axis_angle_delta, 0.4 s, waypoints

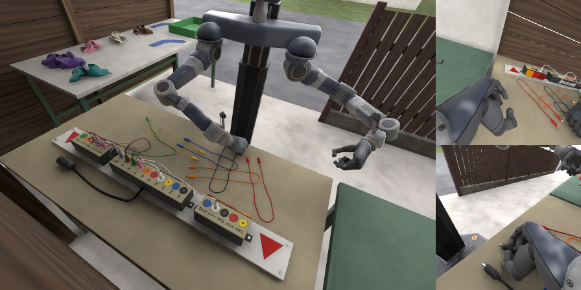R 324 42 775, -44 -11 -89, -23 97 0, 1, tips 18 34 105, 19 57 107, 6 43 72, -10 40 64, -21 39 58. L 400 425 920, 8 -82 -57, -100 -9 0, 11, tips 17 -28 106, 17 -66 108, 7 -44 74, -10 -40 66, -21 -39 60. Base. Camera 1046 135 1482, -69 -19 -70, -31 95 6

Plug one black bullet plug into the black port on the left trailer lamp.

right position: 0.0 -0.1 -0.1; rotation: -0.82 -0.33 -0.48 0.1; gripper: 0.0; thumb: 0.1 1.0 -0.4; index: 0.2 -1.0 -0.5; middle: 0.0 0.0 -0.4; ring: 0.0 0.0 -0.4; little: 0.1 0.1 -0.3
left position: 0.0 0.0 0.0; gripper: 1.1; thumb: 0.0 0.0 0.0; index: 0.0 0.0 0.0; middle: 0.0 0.0 0.0; ring: 0.0 0.0 0.0; little: 0.0 0.0 0.0
base: 0.0 0.0 0.0
